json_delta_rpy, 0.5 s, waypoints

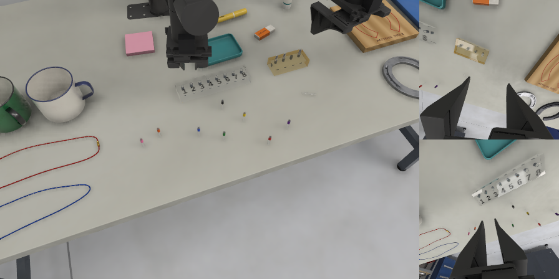R 414 -245 116, 19 -4 -98, 11 99 -2, 22. L 347 79 125, 5 0 -100, -36 93 -2, 75. Camera 895 -267 607, -51 6 -86, 15 99 -1

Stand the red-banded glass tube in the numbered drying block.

{"right": {"position": {"x": 71.6, "y": 70.0, "z": -3.3}, "rotation": {"roll": -2.5, "pitch": -11.9, "yaw": -9.6}}, "left": {"position": {"x": 18.7, "y": 27.7, "z": 1.7}, "rotation": {"roll": -0.2, "pitch": -0.2, "yaw": 5.0}}}
